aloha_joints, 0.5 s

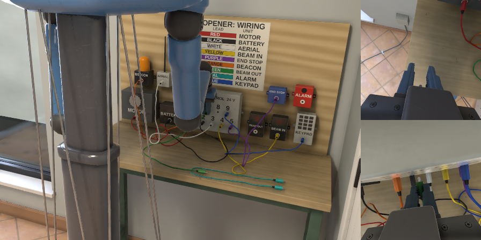R joints -8 13 104 -3 -95 8, 581 -159 166, 38 -1 -92, -1 -100 0, 13. L joints 25 -15 139 9 -103 -21, 369 310 184, 39 0 -92, 1 -100 0, 27. Torso joints 778. Base. Camera -986 -597 699, 89 32 -34, 35 -94 3
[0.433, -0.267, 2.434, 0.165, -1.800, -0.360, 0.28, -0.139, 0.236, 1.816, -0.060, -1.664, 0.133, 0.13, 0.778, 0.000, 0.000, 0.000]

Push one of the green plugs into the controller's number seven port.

[0.431, -0.263, 2.430, 0.164, -1.800, -0.358, 0.28, -0.135, 0.274, 1.761, -0.059, -1.647, 0.130, 0.00, 0.778, 0.000, 0.000, 0.000]
